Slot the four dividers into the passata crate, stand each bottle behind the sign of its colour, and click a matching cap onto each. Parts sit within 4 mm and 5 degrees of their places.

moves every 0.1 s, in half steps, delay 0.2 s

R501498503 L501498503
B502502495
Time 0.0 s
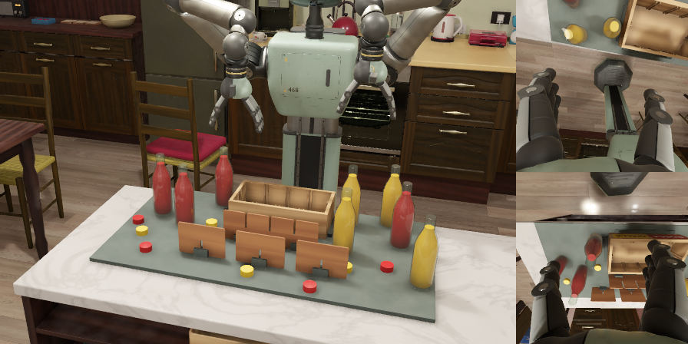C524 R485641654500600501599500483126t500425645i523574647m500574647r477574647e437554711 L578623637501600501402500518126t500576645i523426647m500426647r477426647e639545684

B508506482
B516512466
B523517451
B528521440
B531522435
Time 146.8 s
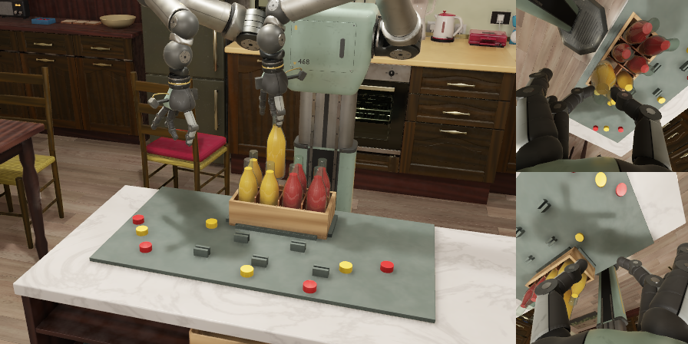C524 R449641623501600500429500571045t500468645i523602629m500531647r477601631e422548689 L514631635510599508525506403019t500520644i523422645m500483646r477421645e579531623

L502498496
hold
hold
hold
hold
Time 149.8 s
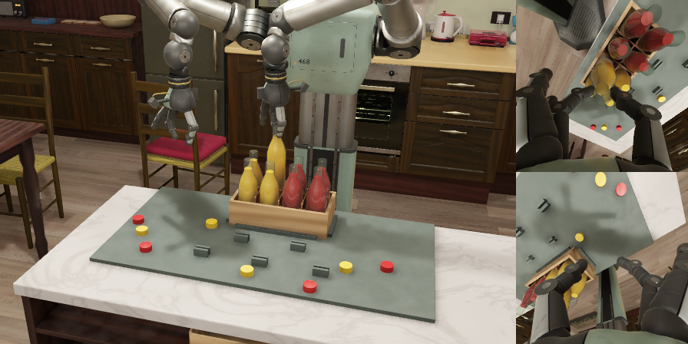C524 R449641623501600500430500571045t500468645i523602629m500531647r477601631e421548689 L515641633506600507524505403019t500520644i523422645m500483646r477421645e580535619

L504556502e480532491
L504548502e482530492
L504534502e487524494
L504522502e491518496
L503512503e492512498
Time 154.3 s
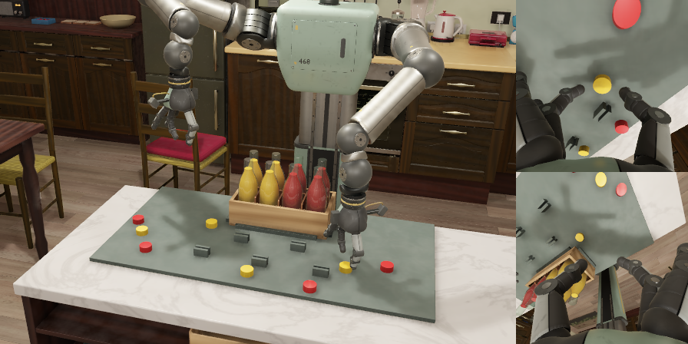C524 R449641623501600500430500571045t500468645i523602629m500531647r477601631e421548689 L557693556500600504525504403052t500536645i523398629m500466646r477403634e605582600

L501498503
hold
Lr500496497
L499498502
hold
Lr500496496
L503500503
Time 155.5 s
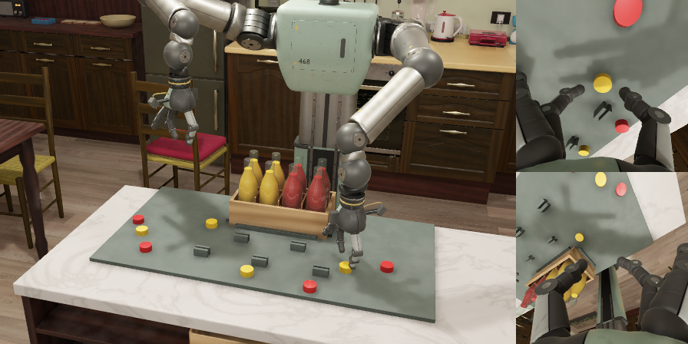C524 R449640623501600500430500571045t500468645i523602629m500531647r477601631e421548689 L557694557500600503525503403048t500534645i523398629m500468647r477398630e604583600

L503524503t500495500m500506500
L502516501t500494500m500505500
L502510501t500494500m500505500
Lt500494500m500506500
Lt500494500
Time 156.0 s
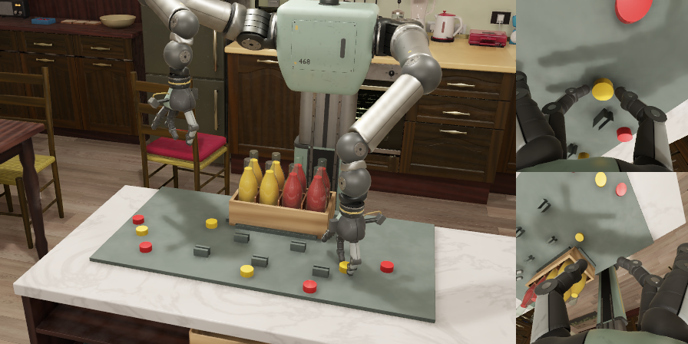C524 R449640623501600500430500571045t500468645i523602629m500531647r477601631e421548689 L556700557498600503524503403033t500527645i523398629m500476647r477398629e604587600

Lt500494498m500508497
Lt500482493i500503503m500526489r500505504
Lt500472487i500505505m500541477r500506505
Lt500469484i500506505m500544473r500506505
Lt500469485i500506505m500545473r500506505
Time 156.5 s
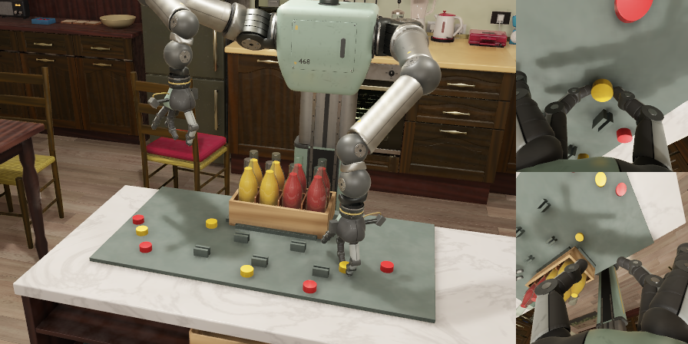C524 R449641623501600500430500571045t500468645i523602629m500531647r477601631e421548689 L556700557498600503524503403027t500523644i523400631m500479646r477401632e604587600

L503498503i500506505r500506505
L502486505t500471486i500507505r500507505
L499466506i500507505r500507504
L489446515r500507504
L475428530i500505503r500507504
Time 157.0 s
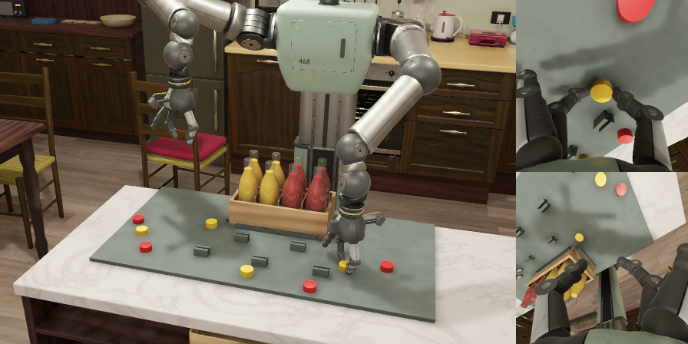C524 R449641623501600500430500571045t500468645i523602629m500531647r477601631e421548689 L556697557498600503524503403026t500522644i523409639m500479646r477410639e605585600

L463418542r500507504
L458416549
L454418552i500503501r500505502
L454422552
L455422554i500503502r500503501
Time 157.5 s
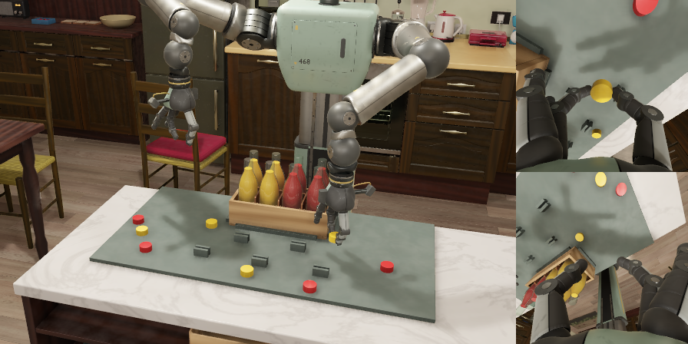C524 R449640623501600500430500571045t500468645i523602629m500531647r477601631e421548689 L547678567498600502524503403026t500522644i523414642m500479646r477419644e607572600

L456422557502500501500i500505502e481454509
L460424559e480452510
L462426559i500502501e475442515
L465438567i500502501e478450514
L463452580e481462513
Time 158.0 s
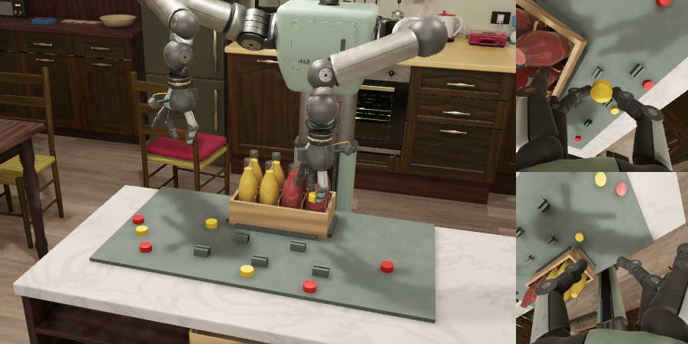C524 R449640623501600500430500571045t500468645i523602629m500531647r477601631e421548689 L534655583498600503524503403026t500522644i523421644m500479646r477422645e603558603

L464466587e475460517
L464474592e468468516
L464478598e468482512
L464484598e463494509
L464486598e460496510
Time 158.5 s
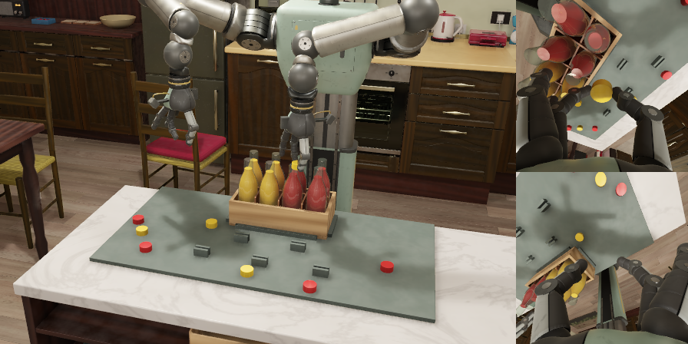C524 R449640623501600500430500571045t500468645i523602629m500531647r477601631e421548689 L524646607499600503524503403026t500522644i523422645m500479646r477422645e596549607

L464488598e455498512
L469490582e457498513
L477494564
L488496541
L496498518
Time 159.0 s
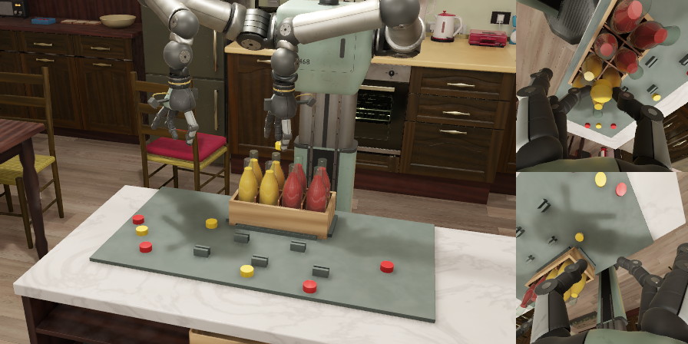C524 R449640623501600500430500571045t500468645i523602629m500531647r477601631e421548689 L516643629499600503524503403026t500522644i523422645m500479646r477422645e585547610

L503498503
hold
hold
hold
L501514503
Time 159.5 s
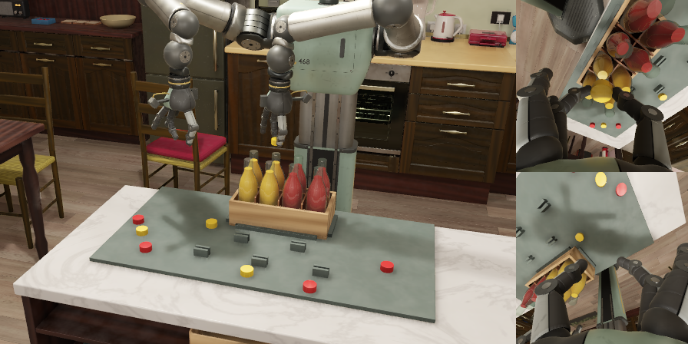C524 R449641623501600500430500571045t500468645i523602629m500531647r477601631e421548689 L515643633499600504524504403026t500522644i523422645m500479646r477422645e584548611

L499530502497500501500
L500534500
L502530501
L504524502
L503518503
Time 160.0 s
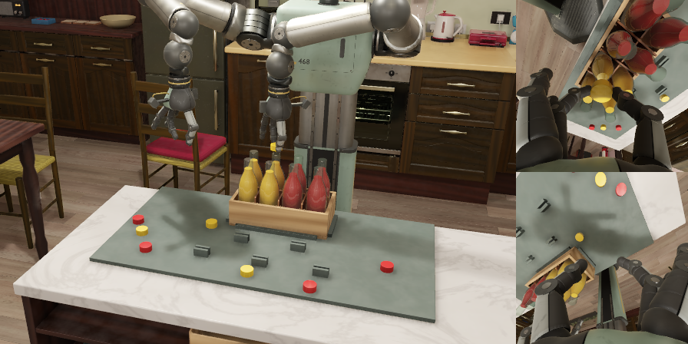C524 R449641623501600500430500571045t500468645i523602629m500531647r477601631e421548689 L514649633499600503524503403026t500522644i523422645m500479646r477422645e582552610

L503508503498500499500
hold
hold
hold
hold
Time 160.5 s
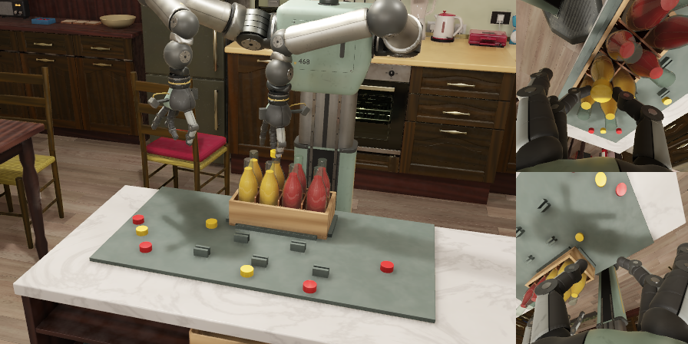C524 R449640623501600500430500571045t500468645i523602629m500531647r477601631e421548689 L514653633499600502524502403026t500522644i523422645m500479646r477422645e581553610

L504498500
hold
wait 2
L504502502t500485495m500526490
L504506502t500499500m500501500
L504506502t500501500m500499500
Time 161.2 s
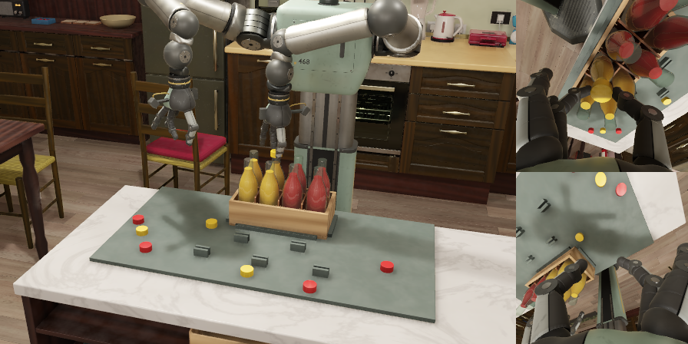C524 R449640623501600500430500571045t500468645i523602629m500531647r477601631e421548689 L515653633499600502524502403026t500522644i523422645m500478646r477422645e581553610

hold
L504500502t500501500
L504494502m500501500
L504482502t500505500i500498499m500496500r500498499
L502470505502500501500t500510500i500487493m500491500r500488494
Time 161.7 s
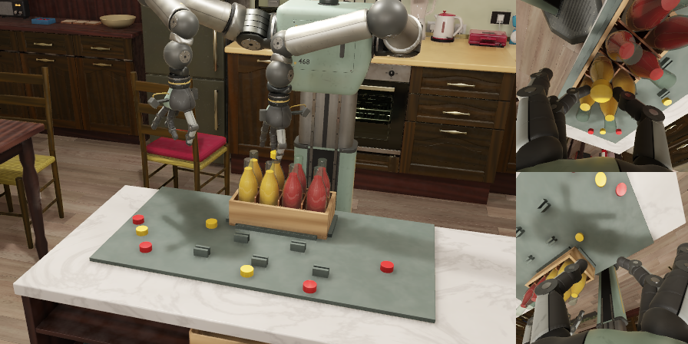C524 R449641623501600500430500571045t500468645i523602629m500531647r477601631e421548689 L515653633499600502524502403031t500525644i523422645m500476647r477422645e582554609

L499472517512500503500t500513500i500484490m500489499r500486492
L492480532519500507500t500508501i500484489m500493500r500486492
L490492541515500505500i500487491r500487491
L490500541t500501500i500492495r500490492e482502505
L493508530i500494496r500492494
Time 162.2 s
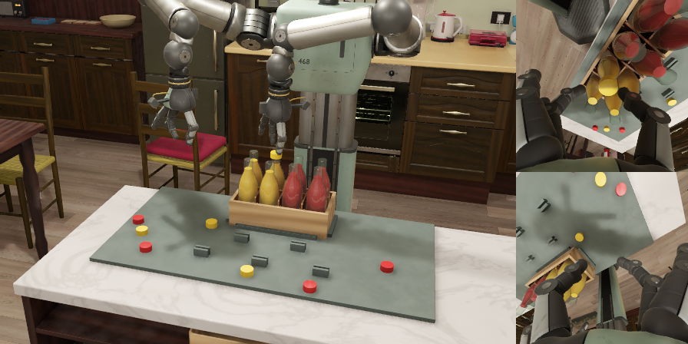C524 R449640623501600500430500571045t500468645i523602629m500531647r477601631e421548689 L513648637496599511524511404052t500535645i523406636m500466646r477407637e584554608

L499514513i500497498
L504522506
L505528504
L505532504t500500501
L505536504t500500502
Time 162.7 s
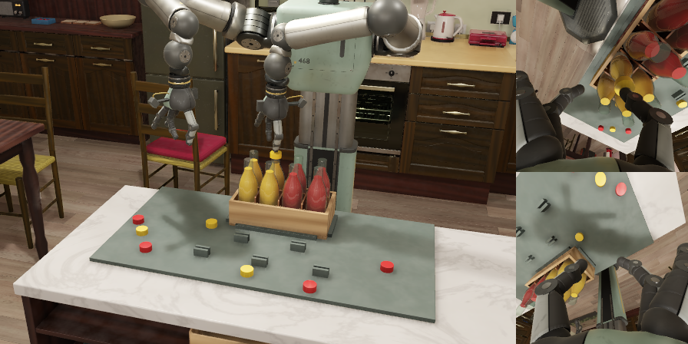C524 R449640623501600500430500571045t500468645i523602629m500531647r477601631e421547688 L512649642496599510524510403053t500536643i523398630m500466647r477398629e581553610

hold
L503534508t500501504
Lt500502504
hold
R501500498t500498500m500502500 L503532508t500502505
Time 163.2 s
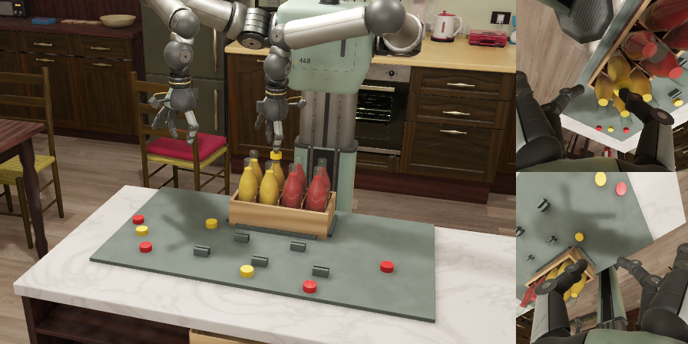C524 R449640623501600500430500571045t500468645i523602629m500531647r477601631e421548688 L512650641497600507524507403051t500534643i523398629m500466647r477398629e579553610

R491514496t500496500m500504500 L503526508t500503505
R478532494500498500500 L503516508
R466552489500494500500 L504506506
R458568485500488500500m500501500 L505494504t500502502
R455576488501484503500e494544480 L505476503
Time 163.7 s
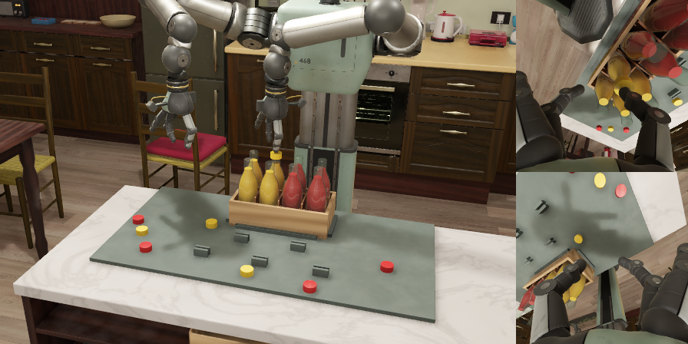C524 R446646622501600500429500570050t500466645i523602629m500534647r477601631e421551687 L512649642497600508524508403053t500536646i523398629m500466647r477398629e580553610

R455578488501482503500e492554479 L510458498
R454578490499484502500e490562482 L523450484t500498498
R451578493499484502500e491564485 L539454467
R449580492501484503500e498560479 L556464446t500498498
R450580490501484503500e502554477 L569476432500500500500e574468497
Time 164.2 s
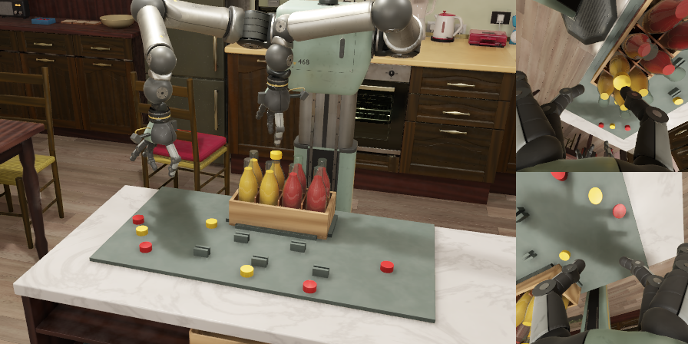C524 R432668618500600502419499559052t500465645i523602629m500534647r477601631e418566683 L515640639496599512524512404054t500537647i523398629m500466647r477398629e589548609

R452578489499490502500 L577486423496500498500t500500499e575460504
R454572490 L580494422e572474502
R463556494499498502500 L579502429496500498500
R475540497 L580504427495498497500
R489518499497500501500 L580506427495500497500
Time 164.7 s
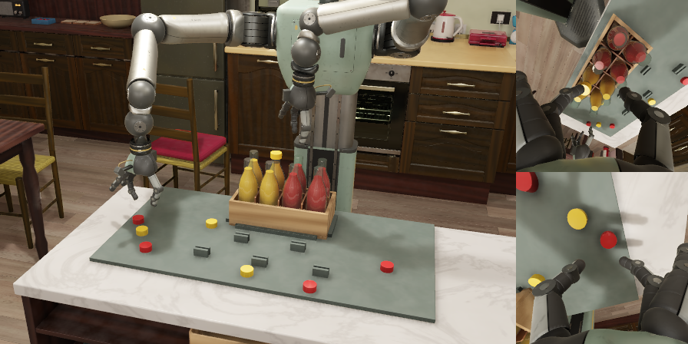C524 R418689615499600502414498551052t500465645i523602629m500534647r477601631e420577676 L533636619497599510524511403052t500536645i523398629m500466647r477398629e610541608

L580506427495500497500
L579506429495500497500
R504498502 L580508427495500497500e551502508
L582508428495500497500e546500510
L581506429494500499500
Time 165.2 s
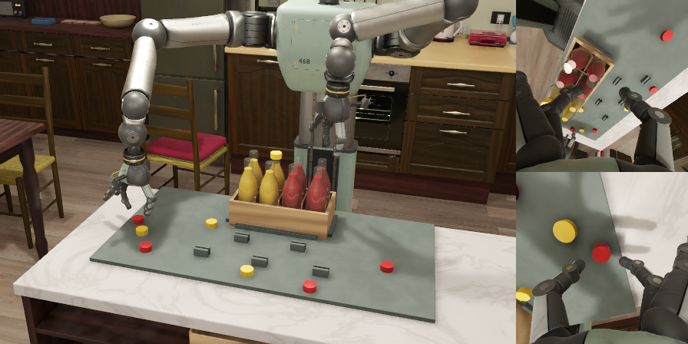C524 R415693615498600502414498550052t500465645i523602629m500534647r477601631e420579676 L554637598498600506524506403053t500536645i523398629m500466647r477398629e627543609

L580506431494500499500
L576506436495500497500
L564504448
L548504463
L524502482
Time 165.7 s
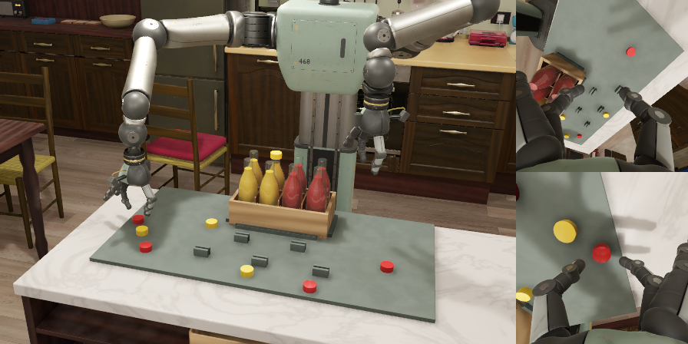C524 R415693615498600502414498550052t500465645i523602629m500534647r477601631e420579676 L574639578499600501524501403053t500536645i523398629m500466647r477398629e639545612

L508500497
hold
hold
hold
hold
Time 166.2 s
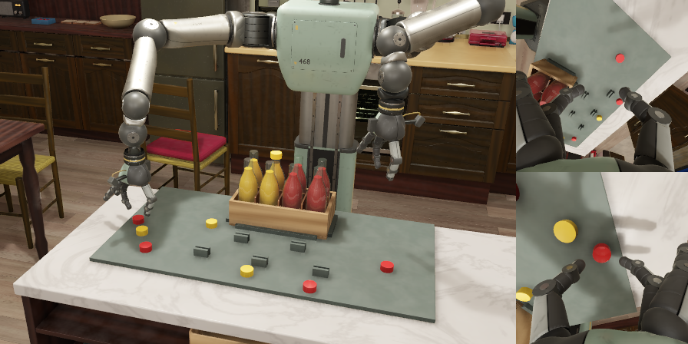C524 R415693615498600502414498550052t500465645i523602629m500534647r477601631e420579676 L579640574500600501524501403053t500536645i523398629m500466647r477398629e640545612

L499500502
hold
hold
hold
R502508501t500503500m500497500r500502498
R500518500t500505500m500495500
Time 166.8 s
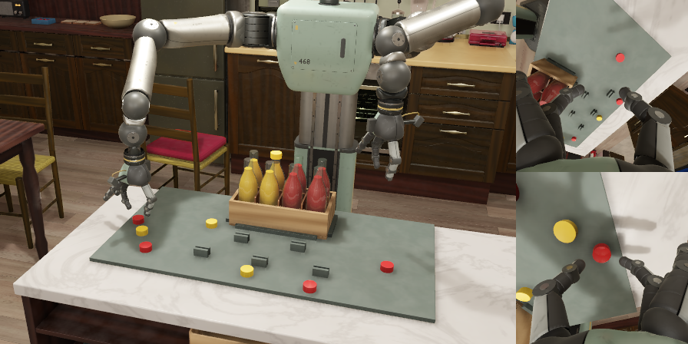C524 R415693615498600502414498550052t500465645i523602629m500534647r477601631e420579676 L578640574500600501524501403053t500536645i523398629m500466647r477398629e640545612

R502524501
R502524501499500502500t500505500m500495500
R502518501t500505500m500495500
R501512503t500505500m500495500
Rt500505500m500495500 L503498503
